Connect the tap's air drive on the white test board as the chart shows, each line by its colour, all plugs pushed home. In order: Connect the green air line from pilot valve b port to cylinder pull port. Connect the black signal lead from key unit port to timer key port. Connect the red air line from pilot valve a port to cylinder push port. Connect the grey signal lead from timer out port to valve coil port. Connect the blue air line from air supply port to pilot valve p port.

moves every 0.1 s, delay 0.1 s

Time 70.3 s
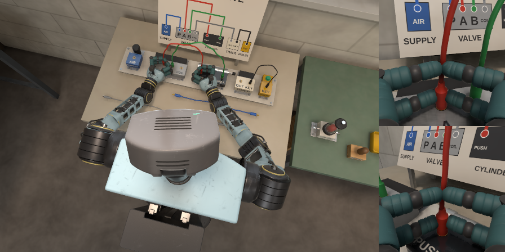C574 R511766399461501592592500539000t519494608i519508609m481512608r481489608e559727288 L469766410543500590590500457000t519507608i519493608m481488608r481511608e411728303

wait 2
Rt500509492i500485487m500486488r500514488 Lt500491492i500514487m500515488r500486489
Rt500500497i500495494m500494495r500506495 Lt500499496i500504494m500507494r500494495
Rt500490500i500507499m500504500r500496500 Lt500509500i500492500m500496500r500505500
Rt500489501i500512501m500508501r500492501 Lt500511501i500488501m500493501r500508501
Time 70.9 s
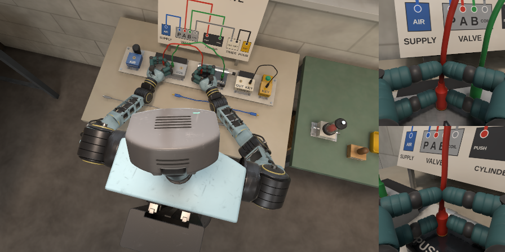C574 R511766399462501592592500538000t519493608i519508608m481512608r481488608e560727287 L469766410543500590590500457000t519508607i519493607m481488608r481512608e411728303

Rt500487502i500513501m500508501r500492501 Lt500512502i500487502m500492502r500508502
Rt500493501i500508501r500493501 Lt500506501i500492501m500494501
Rt500497500i500503500m500502500r500497500 Lm500497501
Rr500499500 Li500499500r500501500
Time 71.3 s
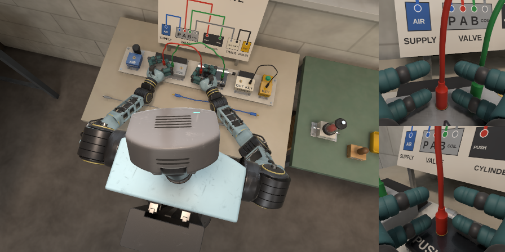C574 R512766399461501592592500539024t519480609i519520609m481520609r481479609e560727287 L469766410543500590590500457024t519520609i519480609m481480609r481520609e411728303

R502498495t500501500r500501500 L499498495m500501500
R504498488 L496498489i500501500
R506497479 L492496480
R507494469 L489494470
R506491460 L486491462
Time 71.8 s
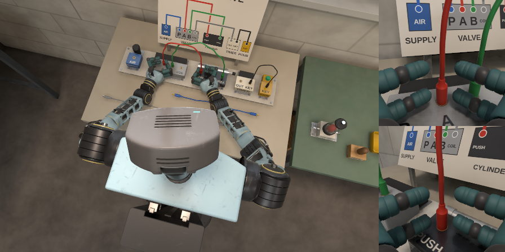C574 R512766396461501592592500539023t519480609i519520609m481520609r481480609e562728284 L468766407543500590590500457023t519520609i519480609m481481609r481520609e409728300

R502488452 L486488455
R499487450 L486487454
R496488453 L488488456
R496490464 L491490466
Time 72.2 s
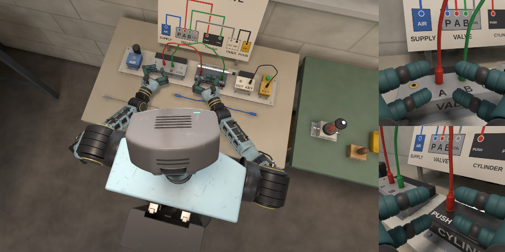C574 R513763382462501592592500538023t519481609i519520609m481520609r481480609e567733269 L463763394543501590590500457023t519520609i519481609m481481609r481520609e401727288

R497494478 L495494480
hold
L500499497
hold
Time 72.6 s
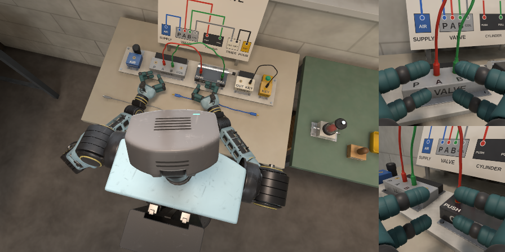C574 R512760373461501592592500539023t519481609i519520609m481520609r481480609e567734259 L461760386543500590590500457023t519520609i519481609m481481609r481520609e398725281

hold
hold
hold
hold
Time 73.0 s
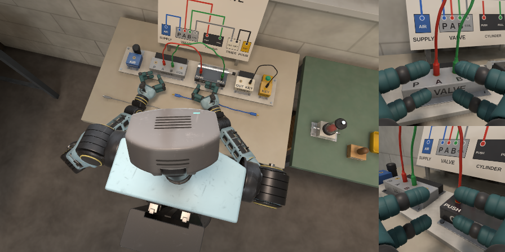C574 R512760373461500592592500539023t519481609i519520609m481520609r481480609e567734259 L461760386543500590590500457023t519520609i519481609m481481609r481520609e397725281

R501500498 L501500498
hold
hold
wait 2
R502499495499499498500i500499500r500501500 L495498496499501503500i500501500m500501500r500499500
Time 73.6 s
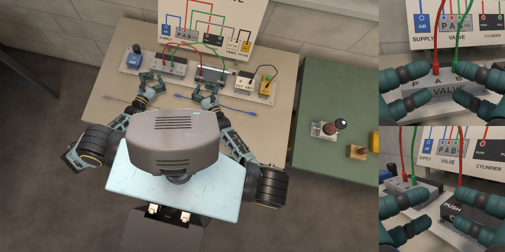C574 R512761373461500592592500539023t519481609i519520609m481520609r481480609e568734259 L461761385543500590590500457023t519520609i519481609m481481609r481520609e397725281

R503497489497497496500m500499500 L489497493497502507500t500499500i500501500m500500499
R505496483494494493500 L482496489495503512500i500500501m500500499
R507495479492492491500 L478495486494504515500i500499500m500499500
R509496478490490489500 L475496485493505518500m500500501
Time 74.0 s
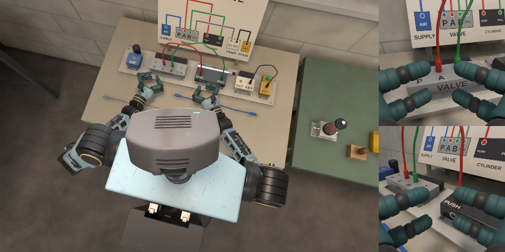C574 R513760371459505591591498541022t519481609i519519609m481519609r481481609e569734256 L458760384545505589589504455022t519519609i519481609m481481609r481519609e395723279

R510497477488488488500 L473496486492505520500
R510498478487488487500 L472497487491506522500
R510499478487487487500 L472498487490506523500
R510499479487487487500 L472499487490506523500i500501500
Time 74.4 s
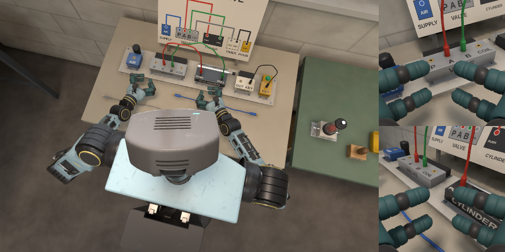C574 R516760363450522584585492552022t519481609i519519609m481519609r481481609e576732250 L450760380547523585584519449022t519519609i519480609m481481610r481519609e390718270

R510500480487487487500 L472500488490506523500m500500499
R510500481487487487500 L472501489491505523500
R510501482487488486500 L472502491490506523500
R509501482487488486500e526484513 L473502491490508522500
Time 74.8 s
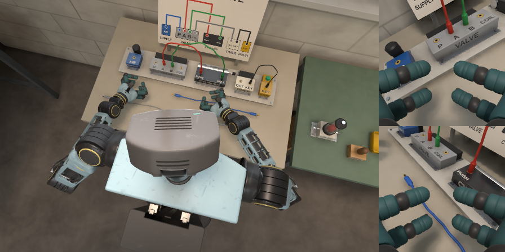C574 R519760357444541572575489565022t519481609i519519609m481519609r481481609e584728250 L441760376544544578573533440022t519519609i519481609m481481609r481519609e392717262

R509502483487488485500 L473502492489511520500
R509503483488489485500 L474502492488513518500
R509504484488490484500 L474503493487514517500
R509504484488491483500 L475503493487515516500
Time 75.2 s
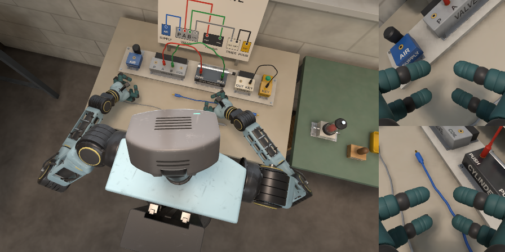C574 R522761351444559558564487575022t519481609i519519609m481519609r481481609e592723254 L432761373540562568557541429021t519519609i519481609m481481609r481519609e385711265

R509504484487492482500 L475504493487515516500
R509504485488492482500 L476504494487515516500
R508505485488492482500 L477505494487515516500e480469531
R508506485488491483500 L477505494487515516500
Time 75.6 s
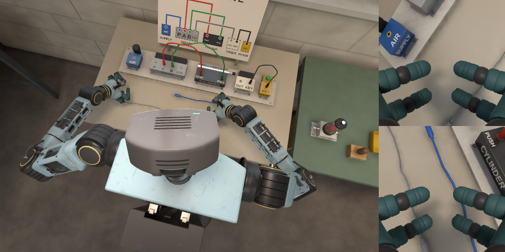C574 R525763345452576544554486583022t519481609i519519609m481519609r481481609e594721258 L423763370537577551537538415021t519519609i519481609m481481609r481519609e376701273

R508507485488491483500 L477506494487516516500
R508507486488492483500 L477507494487516516500
R508508486488492482500 L478508494487515517500
R507509487488492482500 L479509494487515517500
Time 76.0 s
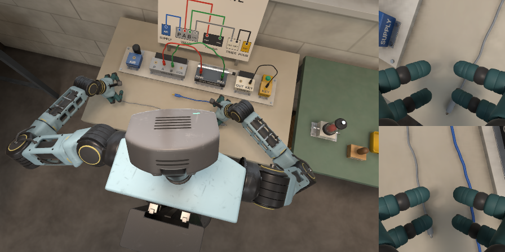C574 R527766340465589529544488589022t519481609i519519609m481519609r481481609e594720264 L416766368530589533515530406021t519519609i519481609m481481609r481519609e372692283

R508510487488492482500 L480509494487515517500
R508512487487492482500 L479511494486515516500
R507513488488492483500 L478512495487515516500
R506514489489492484500 L479512495488513515500
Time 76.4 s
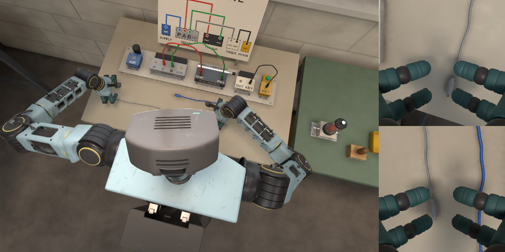C574 R530769336481597515534492594022t519481609i519519609m481519609r481481609e591721271 L409770366517597516494517402021t519519609i519481609m481481609r481519609e370683295

R505515490490493486500 L483514495490512514500
R504517492493495489500 L489517495492509510500
R504519494496497493500 L494518497495506507500
R503515496 L498514498
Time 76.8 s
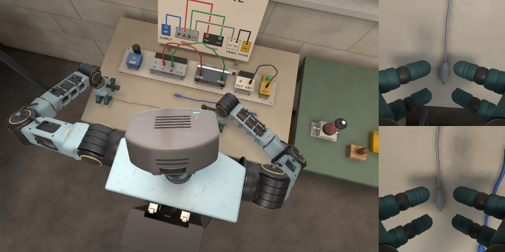C574 R532775333497600502525499597022t519481609i519519609m481519609r481481609e587721277 L402775365503600502479503402021t519519609i519481609m481481609r481519609e373688299

hold
hold
hold
hold
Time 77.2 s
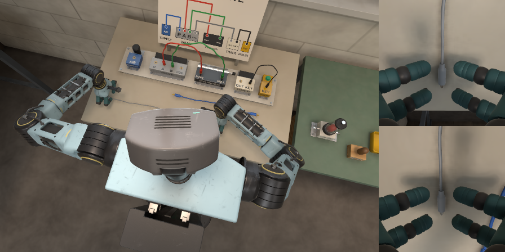C574 R533778332500600501524499597022t519481609i519519609m481519609r481481609e586722277 L401778365500600500477500403021t519519609i519481609m481481609r481519609e374693300

R500506498499500500500 L501505499
R500512498 L501512498
R500518498499499500500 L502517498
R500519499 L502519498
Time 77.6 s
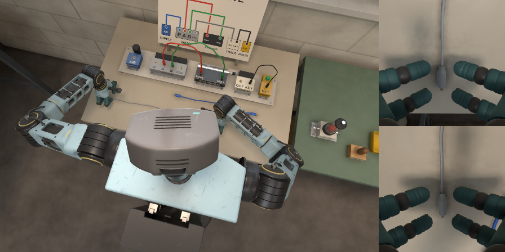C574 R533781332500600500524500597022t519481609i519519609m481519609r481481609e586722277 L401781364500600500477500403021t519519609i519481609m481481609r481519609e375694300

R501518499 L502518498501501500500
R501516499 L501516498
R501514499 L501513499
R500511498 L501510499500500500500
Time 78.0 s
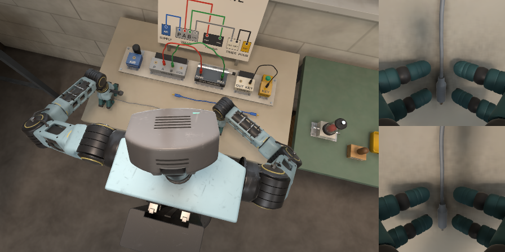C574 R533787332500600499523500597022t519481609i519519609m481519609r481481609e585723276 L402787364500600500476500403021t519519609i519481609m481481609r481519609e377698299

R500507498 L500506500
L500503499
Li500499500
R501502499t500505501i500496501m500496501r500504501 Lt500496501i500505501m500504501r500496501
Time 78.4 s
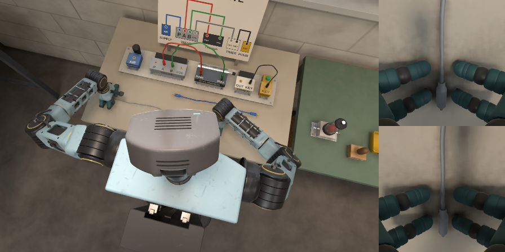C574 R533788332500600500523500597021t519481609i519519609m481519608r481482608e584724276 L402788364500600500476500403021t519519609i519482609m481481609r481519609e378700300

hold
Ri500496501m500496501r500504501 Lt500496501m500504501r500496501
Rt500505500i500495500m500495500r500505500 Lt500495500i500505500m500505500r500495500
Rt500505500i500495500m500495500r500505500 Lt500495500i500505500m500505500r500495500
